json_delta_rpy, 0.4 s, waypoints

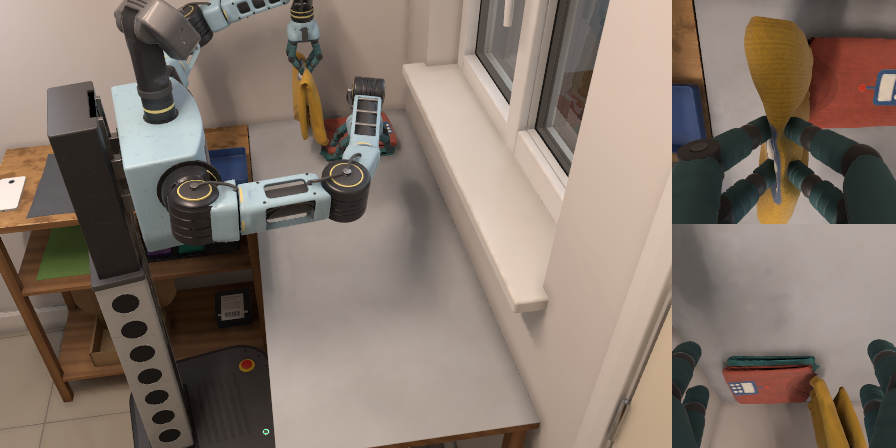R 510 110 180, 8 42 -91, -98 18 0, 112, tips 18 -66 131, 19 66 131, -19 66 131, -19 -66 131. L 457 410 263, -1 0 -100, 99 -16 -1, 1, tips 18 6 131, 19 -12 132, -19 -9 132, -19 9 131. Base. Camera 36 -1211 1119, 22 73 -65, 95 -32 -3

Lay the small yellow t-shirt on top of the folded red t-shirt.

{"right": {"position": {"x": 0.1, "y": 0.0, "z": -0.1}, "thumb": {"thumb_x": 0.0, "thumb_y": -0.2, "thumb_z": -0.1}, "index": {"index_x": 0.0, "index_y": -0.1, "index_z": 0.1}, "middle": {"middle_x": 0.0, "middle_y": -0.1, "middle_z": 0.1}, "ring": {"ring_x": 0.0, "ring_y": 0.1, "ring_z": 0.1}}, "left": {"position": {"x": 116.4, "y": -23.3, "z": -57.4}, "rotation": {"roll": 0.1, "pitch": -1.7, "yaw": -0.4}, "grip": 0.00, "thumb": {"thumb_x": 0.1, "thumb_y": -26.1, "thumb_z": -16.7}, "index": {"index_x": 0.0, "index_y": 39.9, "index_z": -28.5}, "middle": {"middle_x": 0.0, "middle_y": 38.0, "middle_z": -28.5}, "ring": {"ring_x": 0.0, "ring_y": -37.8, "ring_z": -28.1}}, "base": {"forward": 0.0, "left": -0.1, "turn_left": 0.0}}
